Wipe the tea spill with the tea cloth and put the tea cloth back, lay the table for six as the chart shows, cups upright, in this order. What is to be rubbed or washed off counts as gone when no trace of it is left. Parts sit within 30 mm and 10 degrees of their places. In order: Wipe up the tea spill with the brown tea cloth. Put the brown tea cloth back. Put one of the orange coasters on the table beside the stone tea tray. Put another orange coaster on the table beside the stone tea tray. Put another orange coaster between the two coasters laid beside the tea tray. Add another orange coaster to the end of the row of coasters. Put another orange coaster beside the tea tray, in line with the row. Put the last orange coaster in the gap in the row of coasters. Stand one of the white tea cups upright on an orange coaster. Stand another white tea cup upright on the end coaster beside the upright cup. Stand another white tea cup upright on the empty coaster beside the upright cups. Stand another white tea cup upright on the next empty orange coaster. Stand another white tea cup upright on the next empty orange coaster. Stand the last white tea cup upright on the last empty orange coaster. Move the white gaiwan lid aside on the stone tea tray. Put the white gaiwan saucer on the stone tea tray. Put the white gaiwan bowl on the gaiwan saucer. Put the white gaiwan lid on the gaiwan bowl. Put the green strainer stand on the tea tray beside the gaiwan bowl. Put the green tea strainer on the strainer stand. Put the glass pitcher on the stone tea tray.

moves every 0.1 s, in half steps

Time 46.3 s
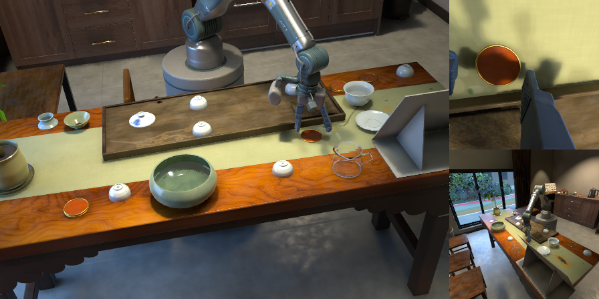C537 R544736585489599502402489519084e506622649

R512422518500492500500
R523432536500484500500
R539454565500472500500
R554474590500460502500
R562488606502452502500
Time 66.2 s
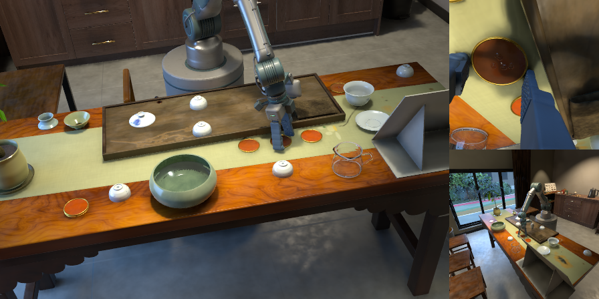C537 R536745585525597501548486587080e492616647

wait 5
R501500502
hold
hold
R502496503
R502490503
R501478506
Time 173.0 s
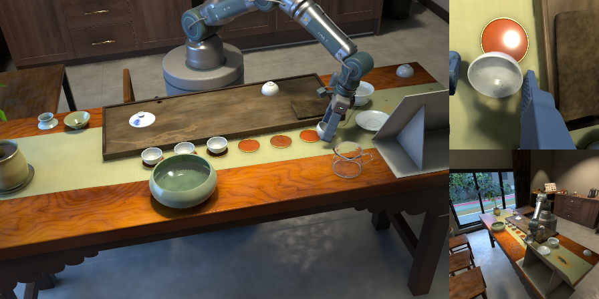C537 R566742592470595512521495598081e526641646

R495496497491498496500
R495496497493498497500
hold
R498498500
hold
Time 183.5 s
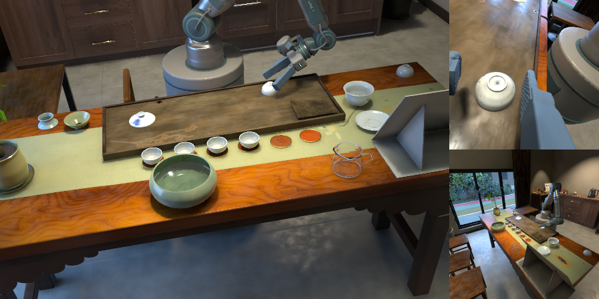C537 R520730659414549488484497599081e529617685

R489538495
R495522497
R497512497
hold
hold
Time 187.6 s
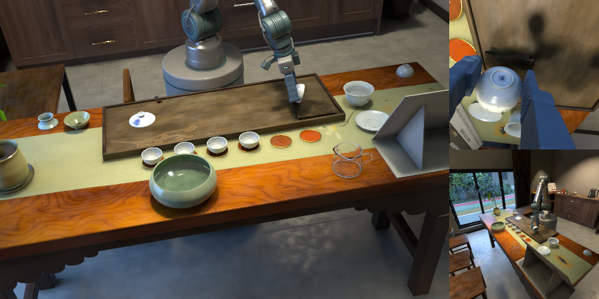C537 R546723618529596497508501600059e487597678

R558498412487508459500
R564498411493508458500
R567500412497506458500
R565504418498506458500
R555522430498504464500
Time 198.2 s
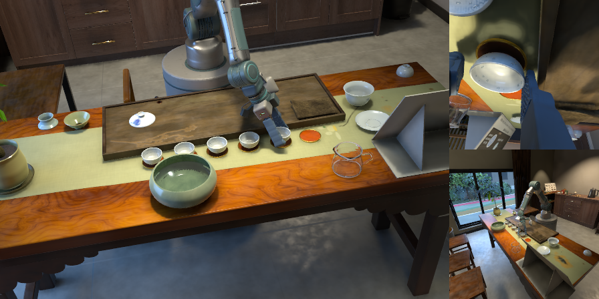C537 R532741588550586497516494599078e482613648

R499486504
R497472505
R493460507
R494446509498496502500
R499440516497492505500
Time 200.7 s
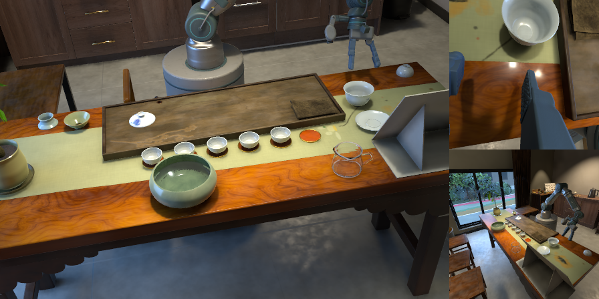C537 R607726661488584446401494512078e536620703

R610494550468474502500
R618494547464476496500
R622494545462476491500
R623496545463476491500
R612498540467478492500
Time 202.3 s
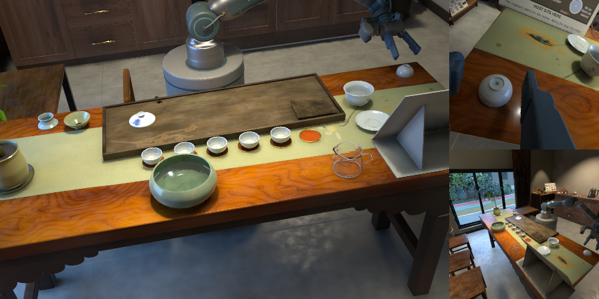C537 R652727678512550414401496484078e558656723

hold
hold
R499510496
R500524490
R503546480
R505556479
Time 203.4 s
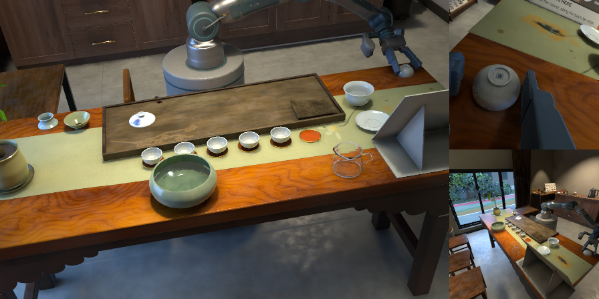C537 R654741674512550414401496484078e562666721

hold
hold
R498496501500500500473
hold
hold
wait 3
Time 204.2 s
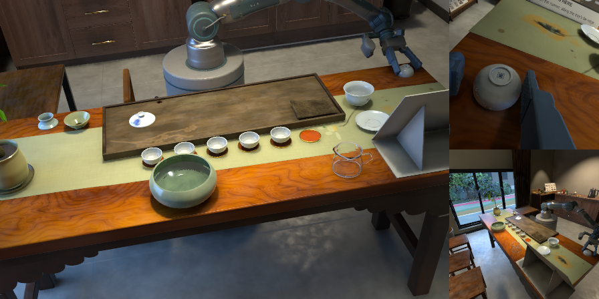C537 R654742674512550415401496484078e562666721

hold
hold
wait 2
R498494500
R498490500
R496478499
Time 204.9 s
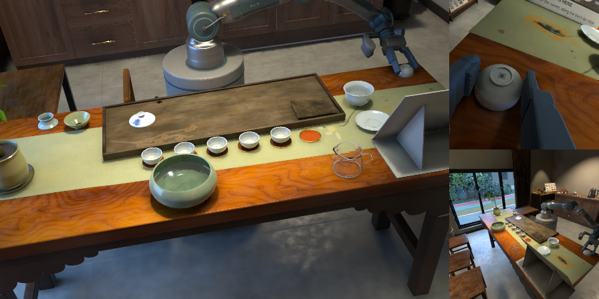C537 R655741674512550415401496484061e562666721

R496466501
R498460501
R498468501
R498478500
hold
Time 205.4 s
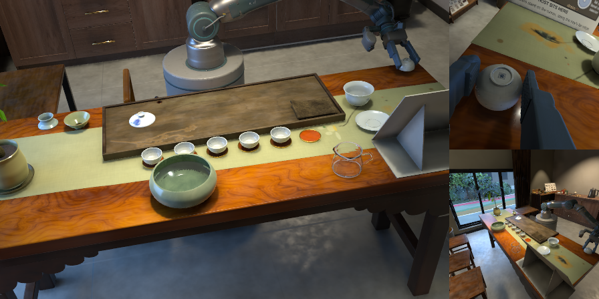C537 R654734674512551415401496484061e561662721

hold
R498496501
hold
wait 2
R495486497500502498500
R494474492505504497500
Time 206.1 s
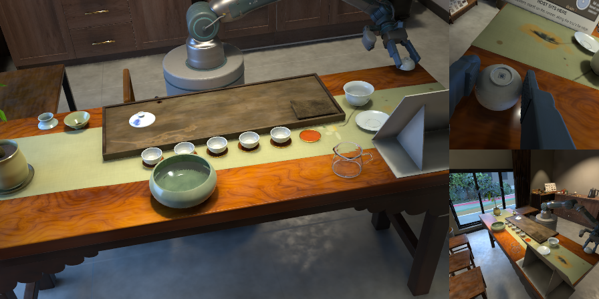C537 R654734674512550414401496484061e561661721

R488466474516508496500
R481468455526514493500
R474480432538520491500
R472492422546524488500
R469500412551528487500
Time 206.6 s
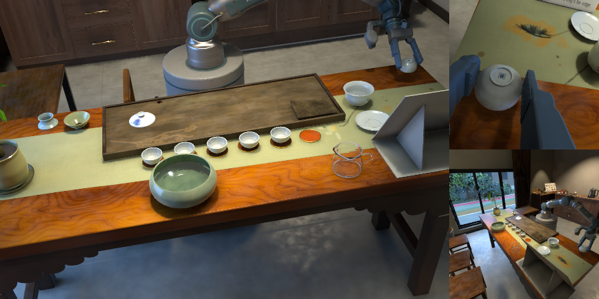C537 R649729659505572431400507500061e557651709

R469502412554530485500
R469502410555530485500
R467500412555528486500
R467500411554528485500
R469500413554528484500
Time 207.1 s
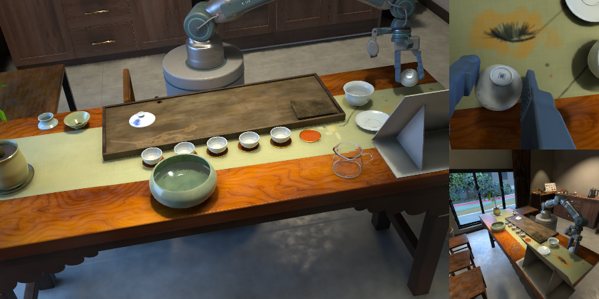C537 R642730636503595470405512529061e552647686

R469500413552530486500
R468498418550530486500
R461498428543530484500
R449496440534530483500
R434496454523534480500
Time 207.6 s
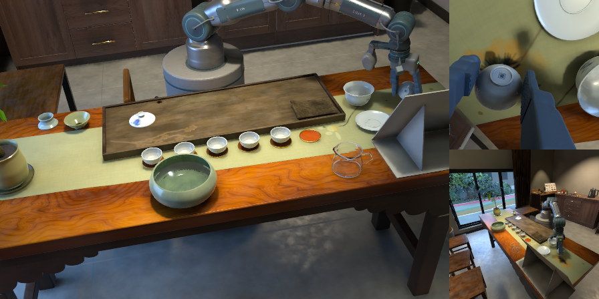C537 R632730618513599505418508556061e545650664

R420494463518538479500
R403492464515542477500
R392492460514546476500
R384494456515550475500
R381496455516552474500
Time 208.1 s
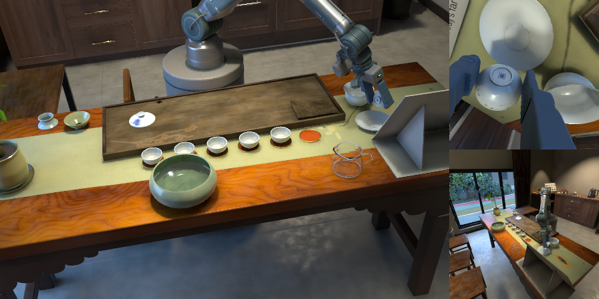C537 R607730607537593507449514585061e524627659

R382496454516554472500
R382494455517554473500
R382492455517552475500
R383494452516552474500
R390504454515548475500
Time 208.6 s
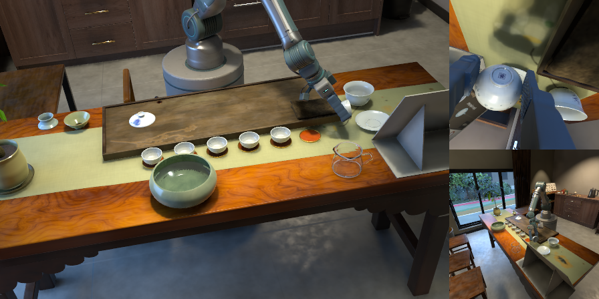C537 R578729595560580497495507600061e503614656

R403516460512544478500
R431536472509532484500
R457548483506520490500
R482552496
R494542499
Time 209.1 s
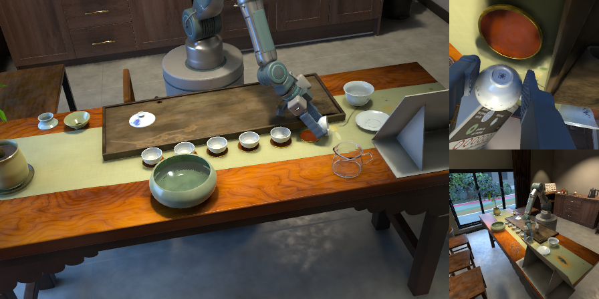C537 R565738590566574489515501599061e496616649

R498524502
R500510502
hold
R500498502500500500521
R498498502
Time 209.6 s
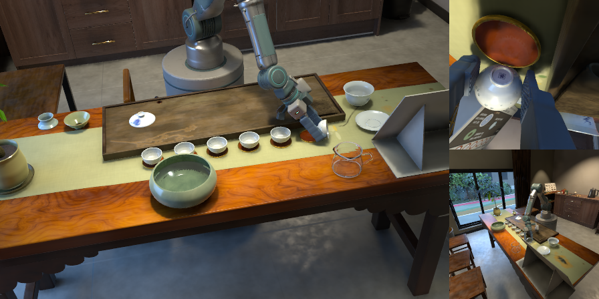C537 R565742590566574489515501599061e497618647

hold
hold
hold
hold
hold
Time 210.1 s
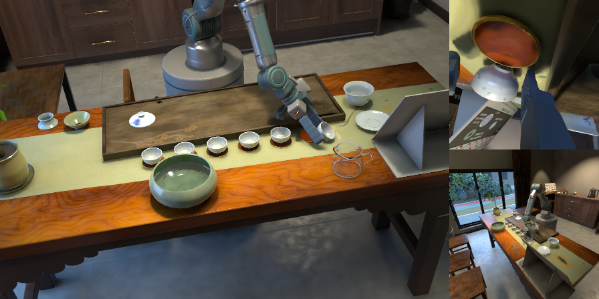C537 R565742590566574489515501599082e497618647

R501496504
R501496504500500502500
R501496506501500508500
R501496506502500512500
R501496506505500518500
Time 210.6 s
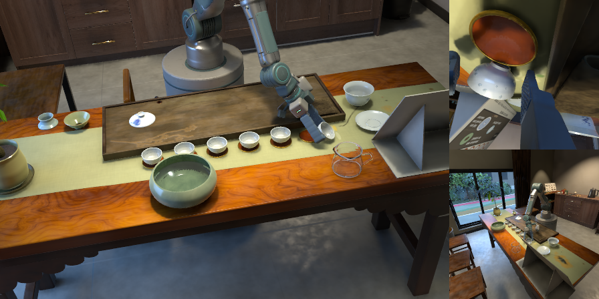C537 R566742591562578490515501599082e497617648

R501496504505500523500
R500498502506500527500
R500498502506502527500
R500498502506502527500
R500496502507500529500
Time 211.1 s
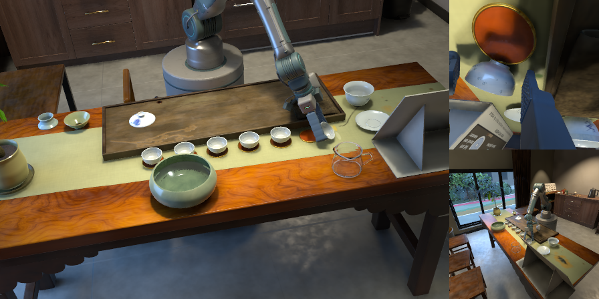C537 R566742591543590495516498599082e501617651

R500498502507500531500
R498498500508500535500
R498498502509500543500
R498498502510502549500
R498498502511502553500
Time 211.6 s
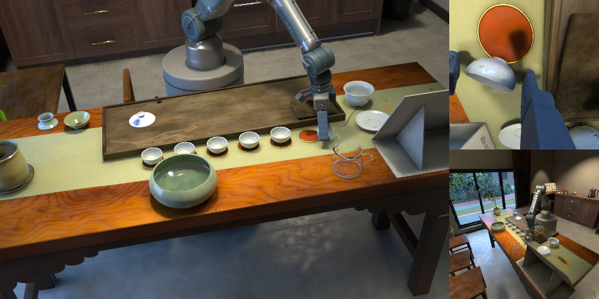C537 R566742592509600503518496598082e510622651

R496498501512502555500
R496498501512500553500
R498498502510500545500
R499498504508500533500
R497496505506500521500
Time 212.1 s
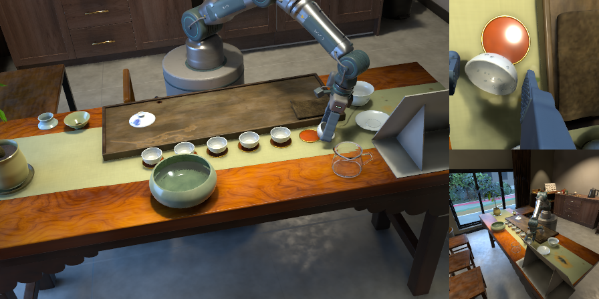C537 R566742592474596511520494598082e524639647

R496498503504500511500
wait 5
R498498502
hold
hold
hold
R500496500504504499500
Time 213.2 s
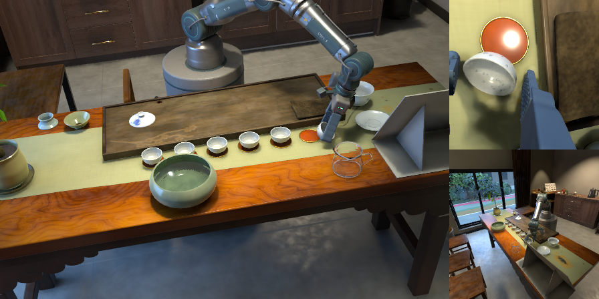C537 R566742592469594513521494598082e526642646

R502494498508508499500
R501494494512514498500
R500494492514516497500
R500496492512514497500
R501496494506508499500
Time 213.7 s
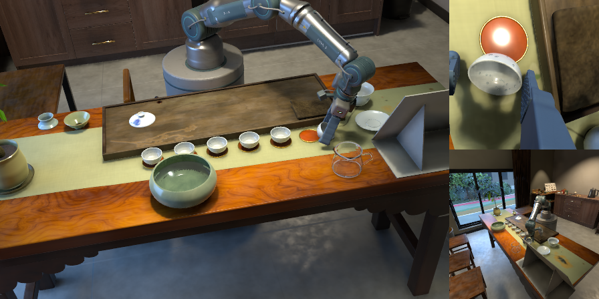C537 R567741590473593524530484594082e526648641

R499496498502504499500
hold
hold
hold
R497498503500500500473
hold
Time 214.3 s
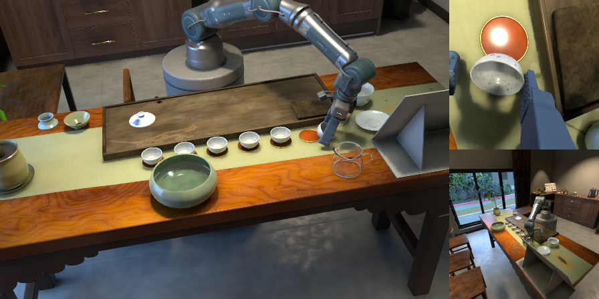C537 R567741590473593526532484593082e526649641

hold
hold
hold
hold
R498494501
R498490501
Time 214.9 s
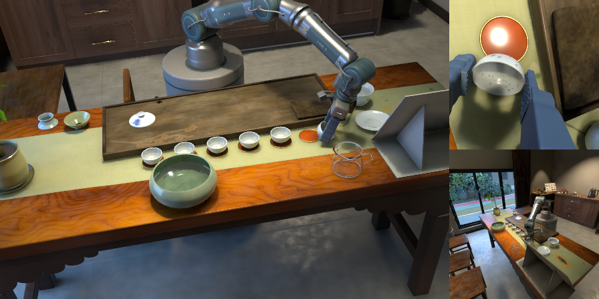C537 R567741590473593526532483593066e526649641

R498482501
R498472501
R498466501
R498470501
R498480501
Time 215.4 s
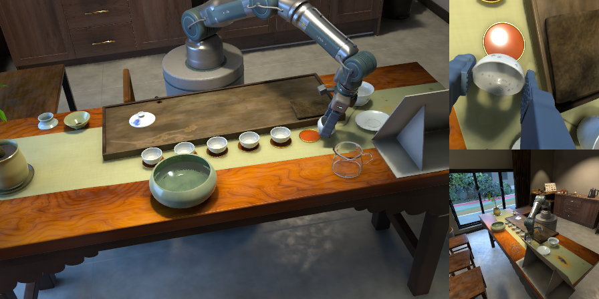C537 R567735590474593526532484593066e525647641

hold
hold
hold
hold
R497488503
R497476503499500498500
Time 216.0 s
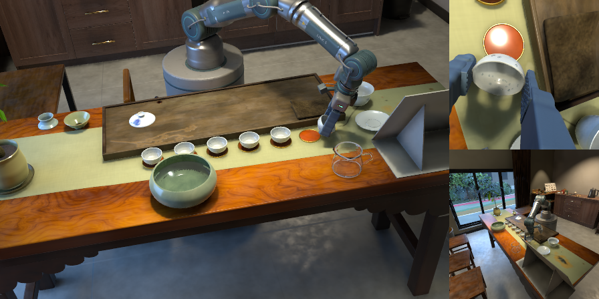C537 R567733590473593526532483593066e525646642

R492468502495498489500
R488466503492498479500
R481474505487496468500
R476484504484496457500
R473492507481496451500
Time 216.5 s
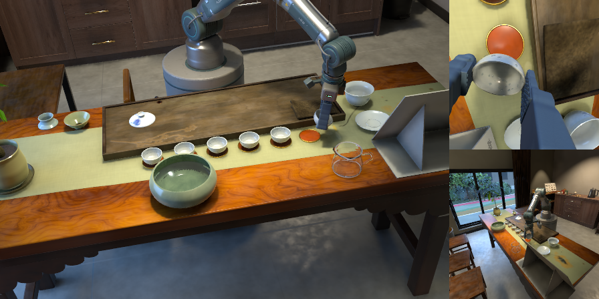C537 R564728591497599516525485596066e515629647

R471494507481496449500
R473494509479496449500
R475496506481496453500
R479506505485496460500
R482522504489496470500
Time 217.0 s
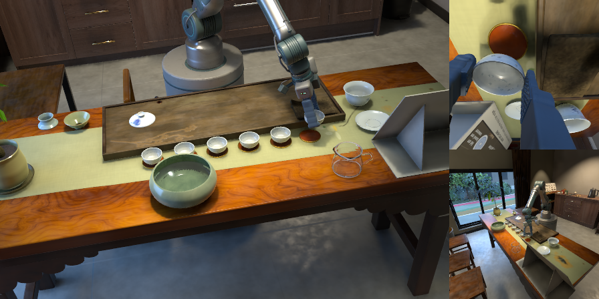C537 R558729592534594502517492598066e498612656

R486540503492498479500
R491552504496500489500
R497548505
R498536502
R500518502
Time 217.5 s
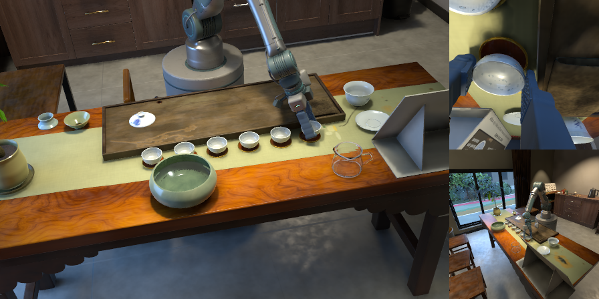C537 R557740592541591499516493598066e497614652

R498508502
hold
R498500502500500500512
hold
hold
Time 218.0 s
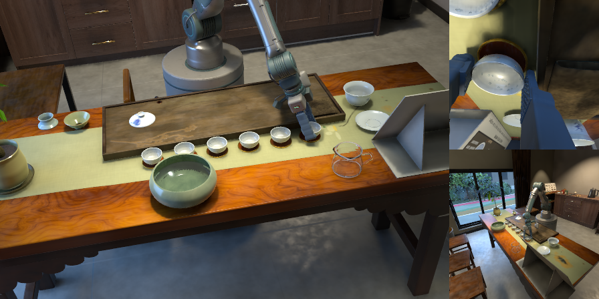C537 R556741593541591499516494598075e497615651

hold
R500496500
hold
hold
hold
R498494502
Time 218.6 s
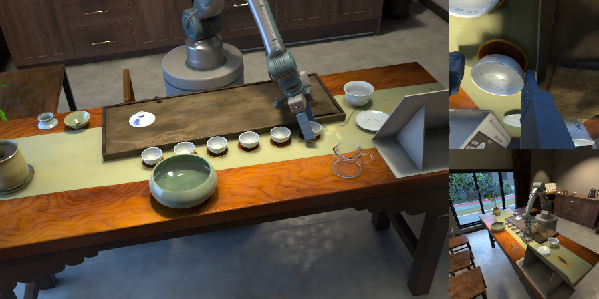C537 R557741592541591499516494598078e497615651

R499488504
R497472505
R493458505
R481442506
R467438506500502500466
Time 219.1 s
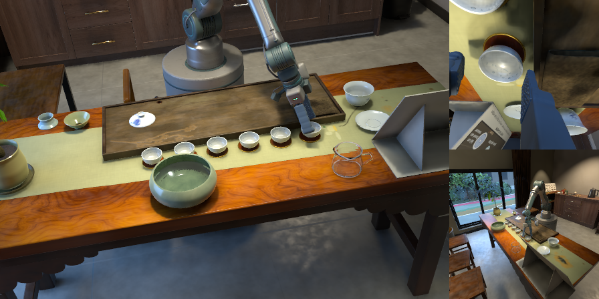C537 R554732593541591499516494598078e495611655

R443446509502506502500
R419464514505510505500
R393478518508514507500
R378486522508516508500
R368490525509516510500
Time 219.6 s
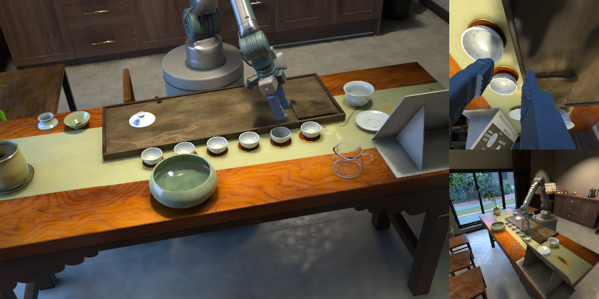C537 R534725597538593499526491596044e483603663

R367492524509518510500
R367494524510518509500
R368494524508518510500
R367494525509516511500
R368492525509516511500
